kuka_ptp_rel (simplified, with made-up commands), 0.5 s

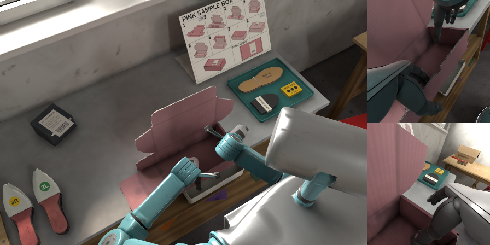R joints 21 -2 -38 109 -42 -115 107, 461 -141 852, 40 5 -91, 13 -99 1, 84, tips 16 -3 124, 21 95 127, 5 97 126. L joints 49 31 -69 119 36 -79 57, 385 41 827, -26 -10 -96, -90 38 21, 49, tips 15 -15 124, 21 -79 125, 4 -79 125. Torso joints 293. Base. Camera -29 344 1931, 49 -29 -82, -51 -86 0

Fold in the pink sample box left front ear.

R: PTP_REL {A1 -1.62, A2 0.41, A3 1.26, A4 8.95, A5 -0.76, A6 -0.28, A7 -10.63}
R: GRIP(85.0)
L: PTP_REL {A1 -2.14, A2 4.73, A3 1.88, A4 2.52, A5 -0.19, A6 3.88, A7 0.57}
L: GRIP(49.8)
